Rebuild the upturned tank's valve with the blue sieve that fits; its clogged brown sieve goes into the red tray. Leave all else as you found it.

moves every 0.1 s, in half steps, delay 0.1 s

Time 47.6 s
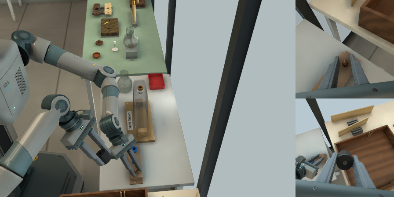C544 R465730411551585486461508408040e385700355 L491808446544581462435500424028e448756556

L500482504
L500464506
L499448512500498500525
L498428526500496500500
L501416544500492500500
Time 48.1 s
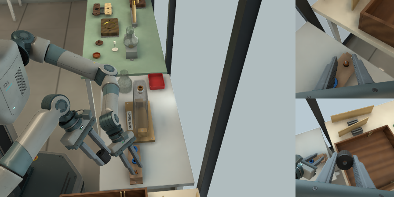C544 R465730411551585486461508408040e385700355 L492802447544581462435500424053e449754556

L501404564500490500500
L502402578500486502500
L503398588500484502500
L503400592502484502500
L503398594502484500500
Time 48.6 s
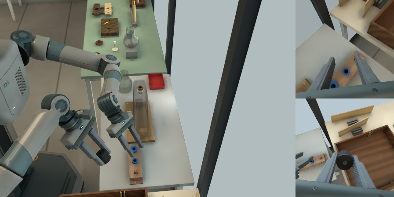C544 R465730411551585486461508408040e385700355 L492783460547581466442500419053e453745566

L501400594502484500500e512442561
L501398594500484500500e509438563
L503398594500484500500
L503402596500484500500
L503410598502484502500
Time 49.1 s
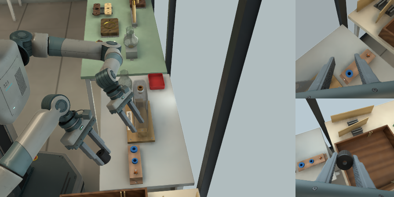C544 R465730411551585486461508408040e385700355 L493762479551581471451500413053e455733579

L504424607502484502500
L506442615502482502500
L507462625500480500500
L508478633500480500500
L508488637500480500500
